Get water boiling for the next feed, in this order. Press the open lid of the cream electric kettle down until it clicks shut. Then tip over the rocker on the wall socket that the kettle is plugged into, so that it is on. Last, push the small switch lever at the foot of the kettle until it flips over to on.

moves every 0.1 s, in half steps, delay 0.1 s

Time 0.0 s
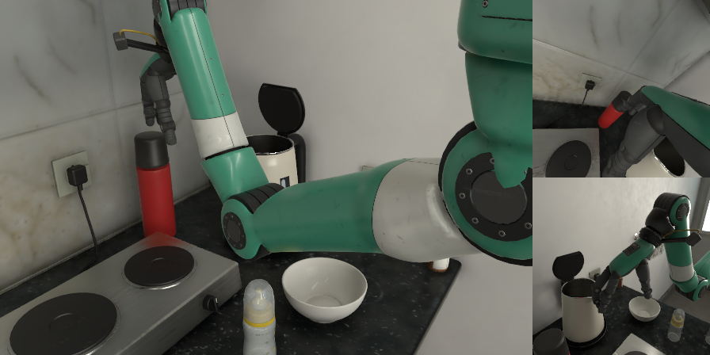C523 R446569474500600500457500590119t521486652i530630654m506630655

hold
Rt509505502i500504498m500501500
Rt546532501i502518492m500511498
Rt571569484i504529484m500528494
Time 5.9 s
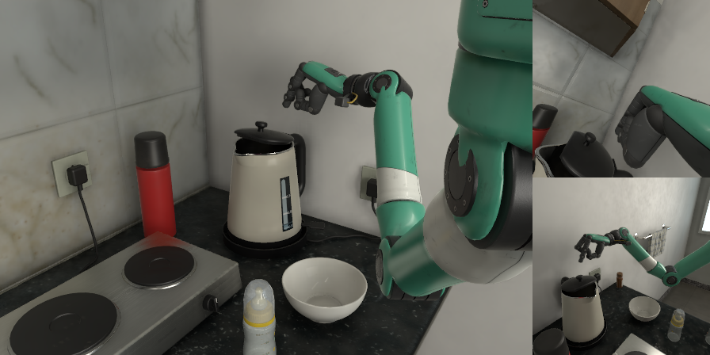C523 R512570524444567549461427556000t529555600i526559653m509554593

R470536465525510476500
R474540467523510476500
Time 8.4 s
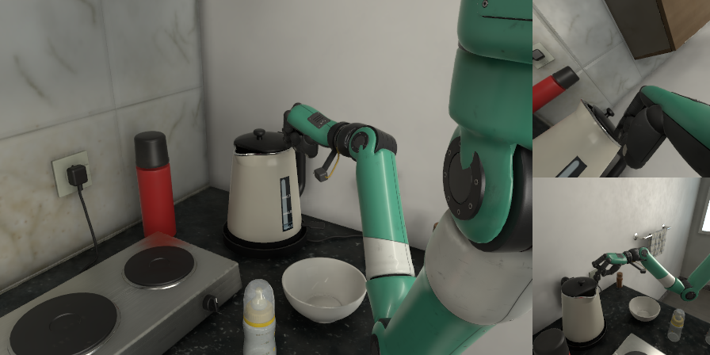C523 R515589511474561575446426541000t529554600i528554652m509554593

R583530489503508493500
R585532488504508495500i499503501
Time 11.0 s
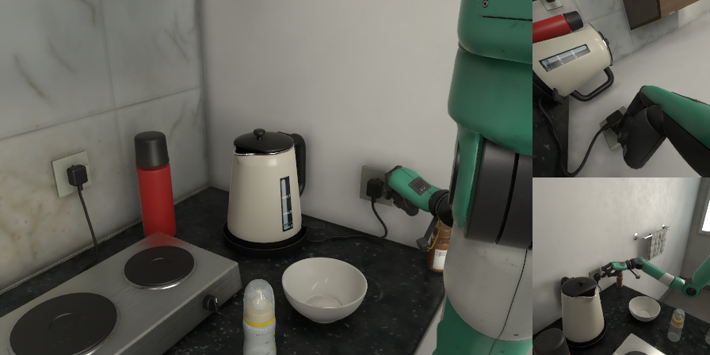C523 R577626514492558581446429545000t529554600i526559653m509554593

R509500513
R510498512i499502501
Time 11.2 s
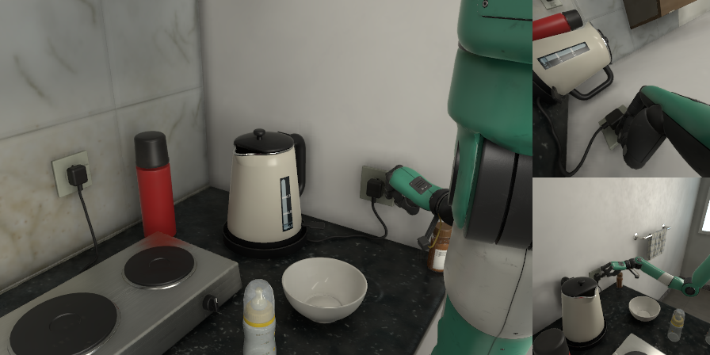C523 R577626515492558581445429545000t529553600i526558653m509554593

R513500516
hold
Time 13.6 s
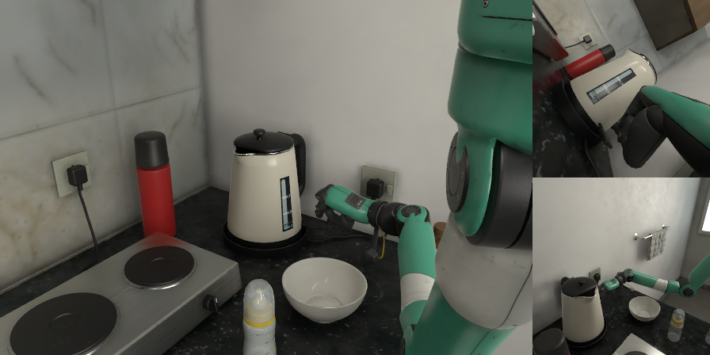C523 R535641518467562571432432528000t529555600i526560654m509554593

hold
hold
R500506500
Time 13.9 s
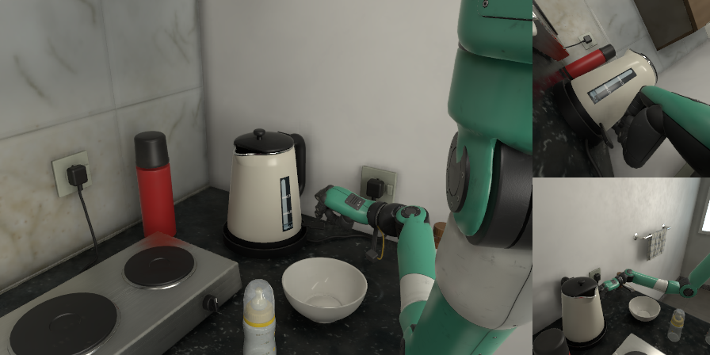C523 R534642518467562571432432528000t529555600i526560654m509554593

R500514500
R499518498
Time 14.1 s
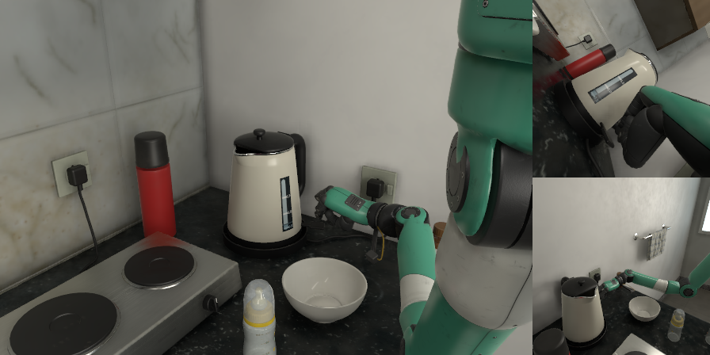C523 R534643518467562571432432528000t529555600i526560654m509554593

R499518498
R500518500
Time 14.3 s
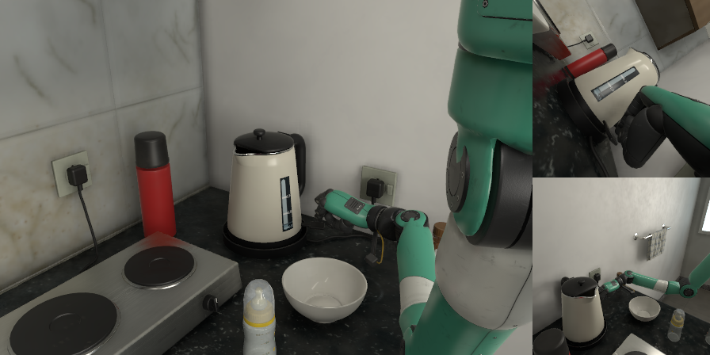C523 R534645518467562571432432528000t529555600i526560654m509554593

R500518500
R500516500
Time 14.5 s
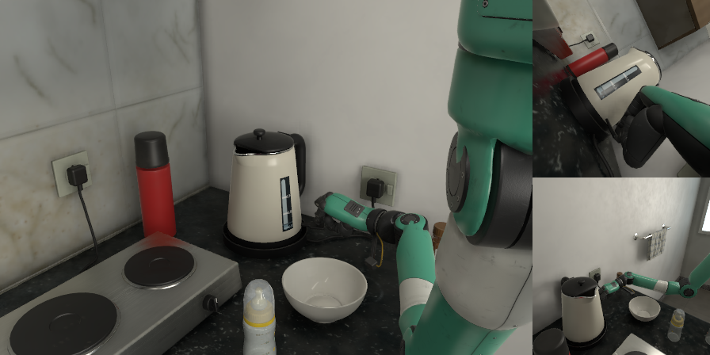C523 R534647518467562571432432528000t529555600i526560654m509554593

R500520500500500500500
R498518501
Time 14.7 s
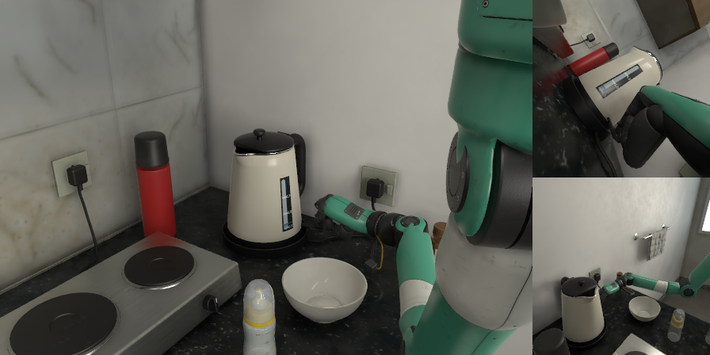C523 R534648518467562571432432528000t529555600i526560654m509554593

R499512498
Ri500498499
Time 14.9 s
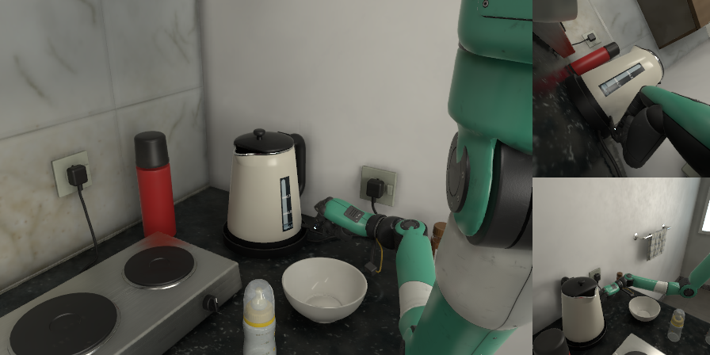C523 R534650518467561572432432527000t529555600i526560654m509554593

hold
R498506501i500497499
Ri501495499
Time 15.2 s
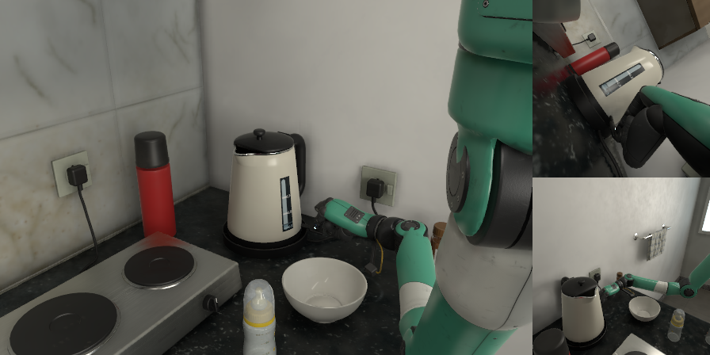C523 R535650518467561572433431527000t529555600i525562654m509554593

hold
R498496501i500497499
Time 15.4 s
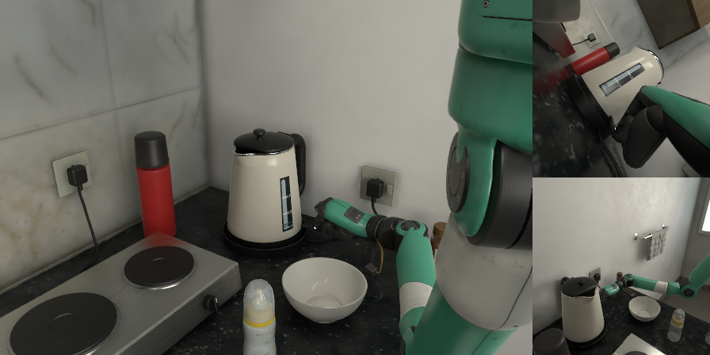C523 R535650518467561572433431527000t529555600i526561654m509554593

R499480498
R503456493i500498499
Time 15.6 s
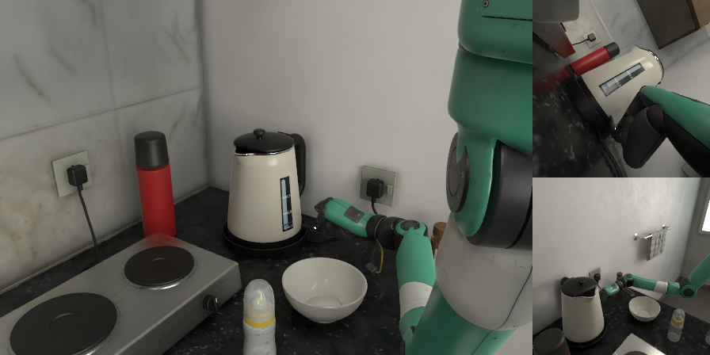C523 R534649518467562571432432527000t529554600i526560654m509554593

R510436489i500499500
R517424482i500501500
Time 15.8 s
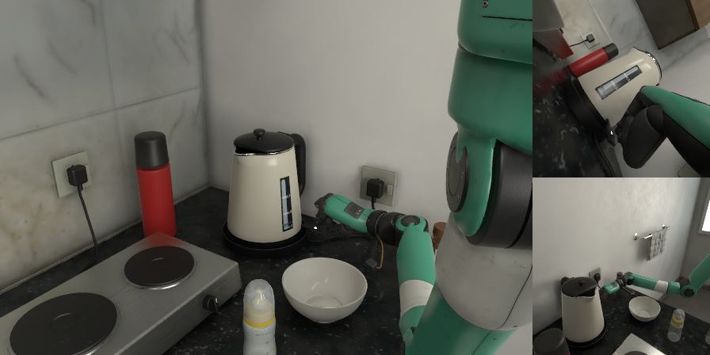C523 R535645517467562571432432528000t529554600i526559653m509554593

R520420473i500501500
R525422465i500499500
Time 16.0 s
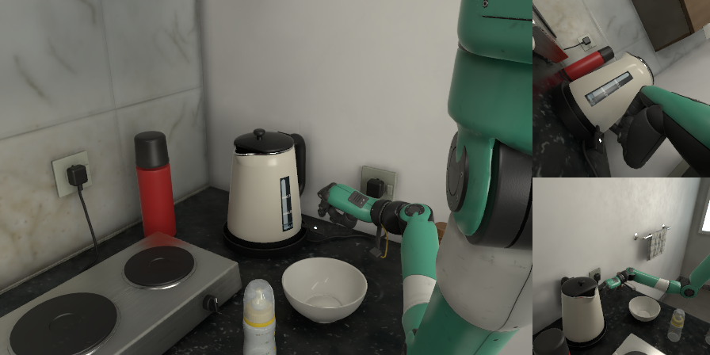C523 R536637515467562571432432528000t529554600i526559653m509554593

R530426462i500499500
R531436463i500499500
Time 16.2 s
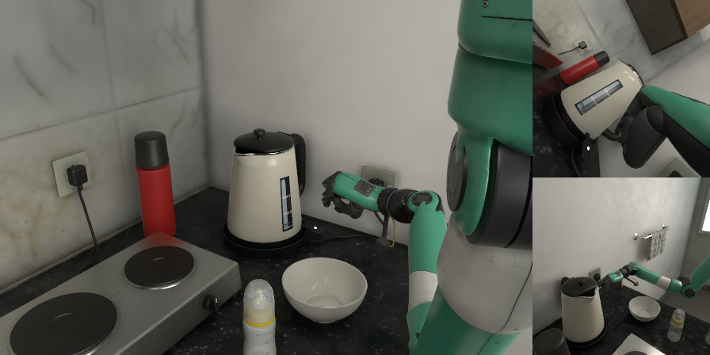C523 R539628511467562571432432528000t529555600i526559653m509554593

R527450468
R518466476i500501500
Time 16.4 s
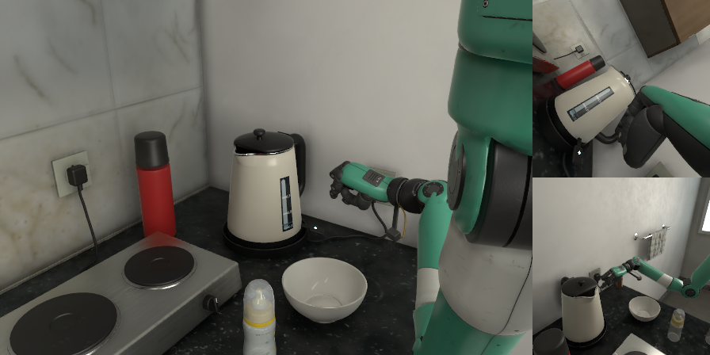C523 R543621507467562572432432528000t529555600i526560654m509554593

R510480486i500499500
R506492494
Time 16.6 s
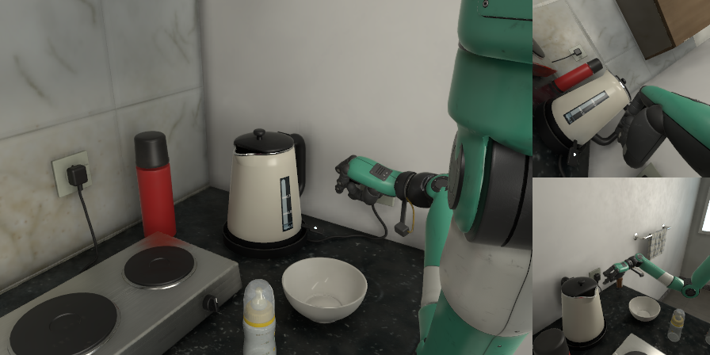C523 R545617504467562571432432528000t529554600i526560654m509554593

hold
hold
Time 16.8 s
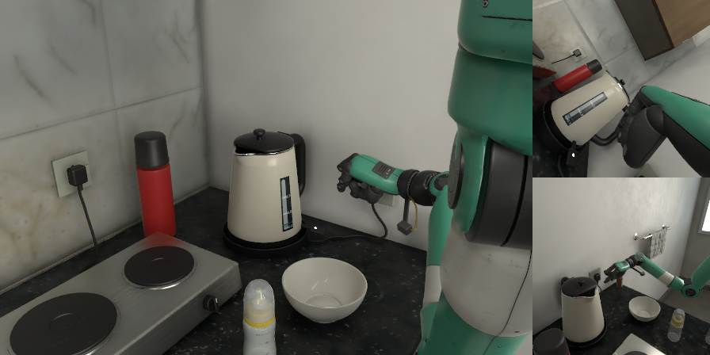C523 R546616503467562571432432528000t529554600i526559654m509554593

hold
Rt500501502i500504501
Rt499499519i498521505m499502514
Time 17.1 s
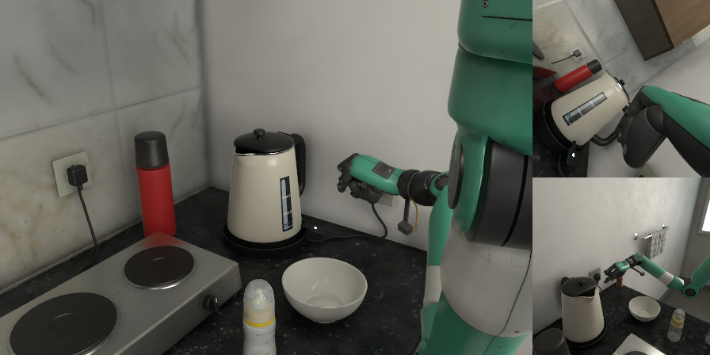C523 R546616503467562571432432528000t529555600i526559653m509554593

Rt496479545i500543506m498515539
Rt493445549i502553501m497550555
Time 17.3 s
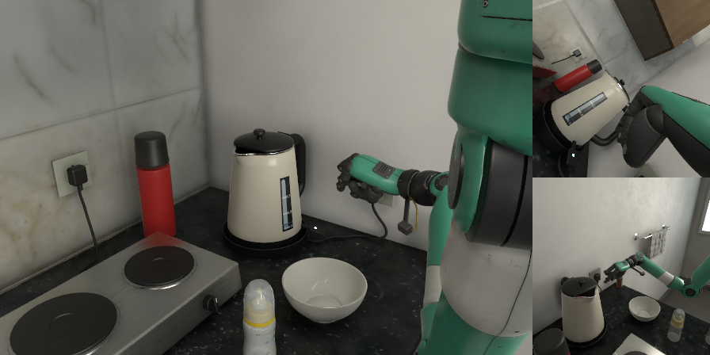C523 R546616503467562571432432528000t529555605i525566655m509554597

Rt494439531i505546496m498565544
R500498500t497456508i504530495m499552519
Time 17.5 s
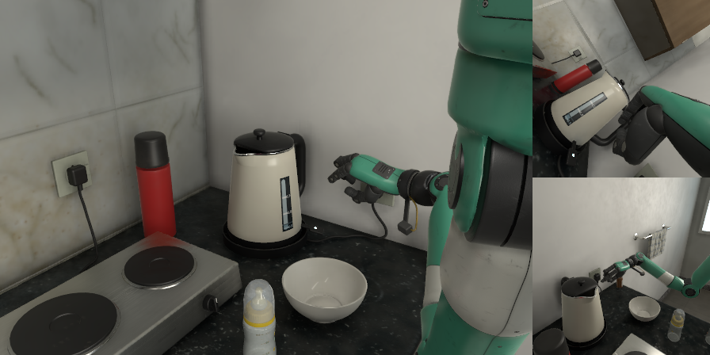C523 R546616503467562571432432528031t525534645i525600659m507571635

Rt499478498m500527502
Rm500514500
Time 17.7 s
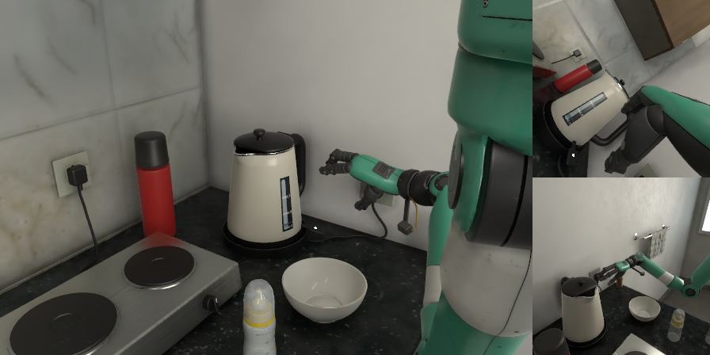C523 R546616503467562571432432528105t522495654i529625655m506616655

Rm500509500
hold
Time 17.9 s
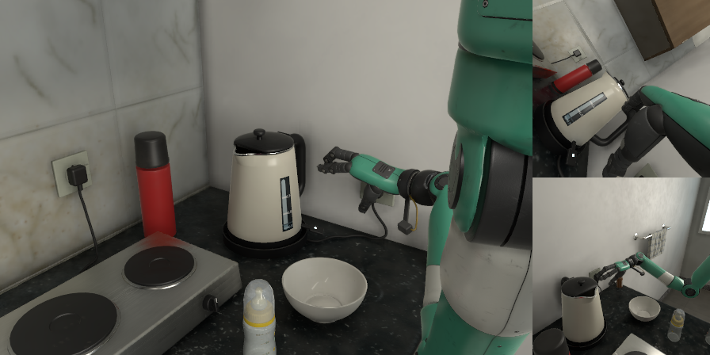C523 R546615503467562571432432528119t522487652i529628654m506626654

hold
hold
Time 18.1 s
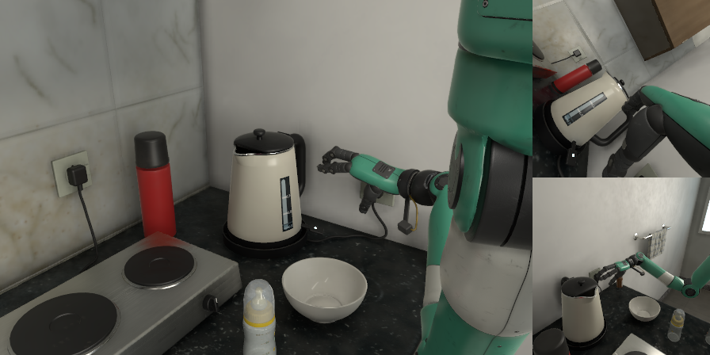C523 R546615503467562571432432528119t522487652i529628654m505630655

Rt501499500
hold
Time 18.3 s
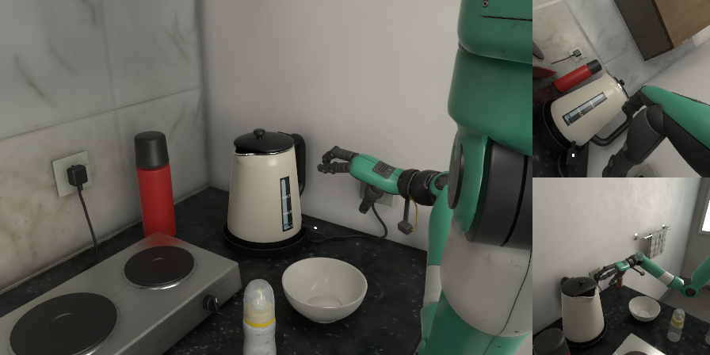C523 R546615503467562571432432528119t522487652i529628654m505630654

Rt500499500
Rt499500500
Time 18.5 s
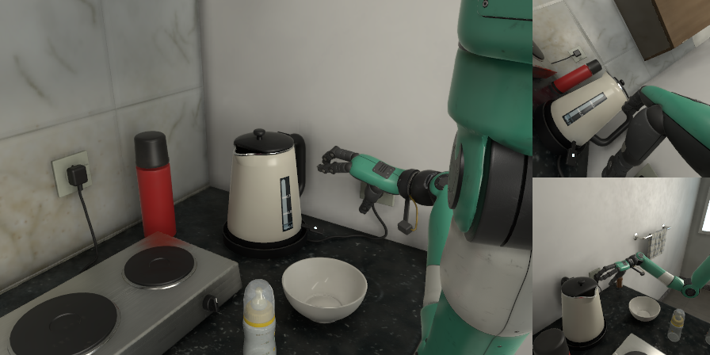C523 R546615503467562571432432528119t522486652i529628654m505630654

hold
hold
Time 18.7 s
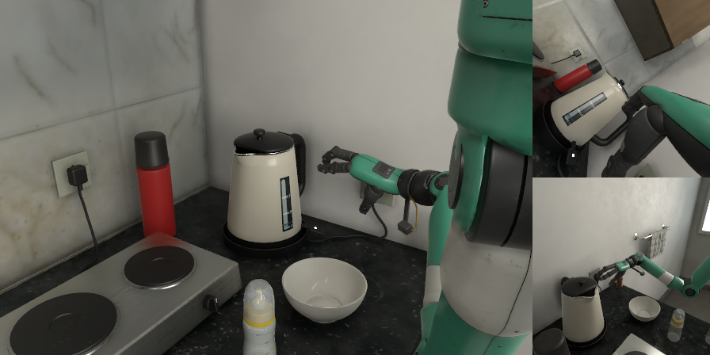C523 R546615503467562571432432528119t522486652i529628654m505630654

hold
hold
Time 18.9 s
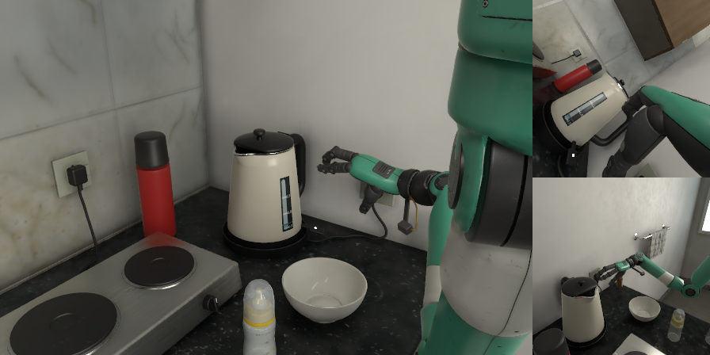C523 R546615503467562571432432528119t521486652i529628654m505630654

hold
hold
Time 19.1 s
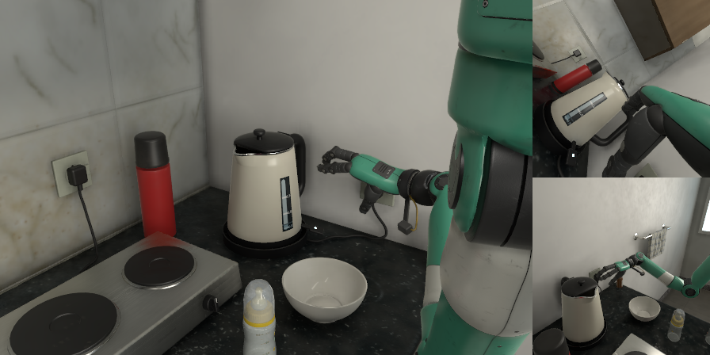C523 R546615503467562571432432528119t521486652i529628654m505630654

hold
hold
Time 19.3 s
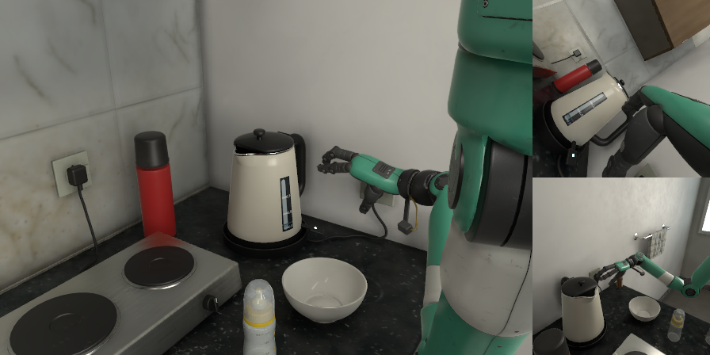C523 R546615503467562571432432528119t521486652i529628654m505630654

done
